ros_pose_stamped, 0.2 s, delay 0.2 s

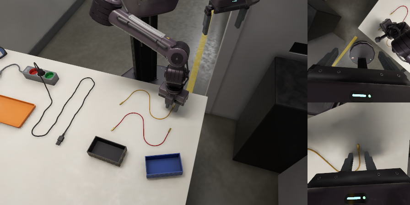R 580 -56 21, 0 0 -100, 72 69 1, 30. L 528 116 353, 0 0 -100, 0 -100 0, 110. Camera 1077 -289 823, -55 17 -82, 29 96 0
right_pose: {position: {x: 0.5795, y: -0.0562, z: 0.0210}, orientation: {x: 0.391, y: 0.920, z: 0.002, w: 0.002}}
right_gripper: {position: 0.0304}
left_pose: {position: {x: 0.5281, y: 0.1161, z: 0.3528}, orientation: {x: -1.000, y: 0.000, z: 0.000, w: 0.001}}
left_gripper: {position: 0.1100}

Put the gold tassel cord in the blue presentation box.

right_pose: {position: {x: 0.5795, y: -0.0560, z: 0.0107}, orientation: {x: 0.391, y: 0.920, z: 0.002, w: 0.002}}
left_pose: {position: {x: 0.5281, y: 0.1160, z: 0.3528}, orientation: {x: -1.000, y: 0.000, z: 0.000, w: 0.001}}
